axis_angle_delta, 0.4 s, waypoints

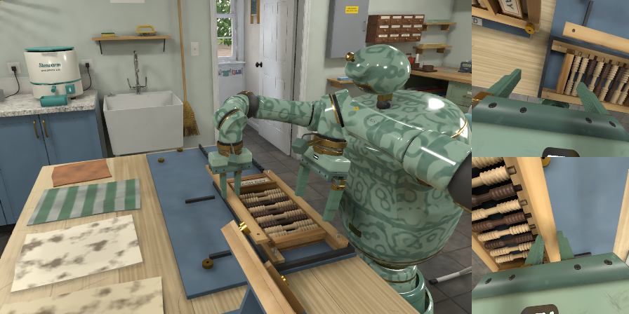R 538 -78 973, 1 -1 -100, 100 0 1, 27. L 423 163 1043, 20 0 -98, 0 -100 0, 110. Base. Camera 803 748 1420, -30 -88 -37, -94 33 -1

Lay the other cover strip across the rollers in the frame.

right position: -1.4 1.6 -1.3; rotation: 0.67 0.71 0.18 0.4; gripper: 0.0
left position: 0.0 0.0 0.0; rotation: -0.61 -0.78 -0.16 0.1
base: 0.0 0.0 0.0
